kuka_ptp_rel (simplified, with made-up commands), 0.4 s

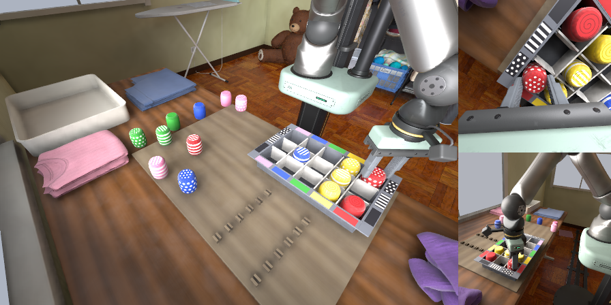R joints -24 42 33 102 -31 46 28, 388 390 79, 0 -1 -100, 70 -71 0, 41. Torso joints 503. Camera 862 387 450, -49 -53 -69, -73 69 -1

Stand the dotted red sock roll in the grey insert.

PTP_REL {A1 -0.45, A2 0.87, A3 -0.62, A4 0.03, A5 -0.53, A6 -0.91, A7 0.39}
GRIP(31.0)
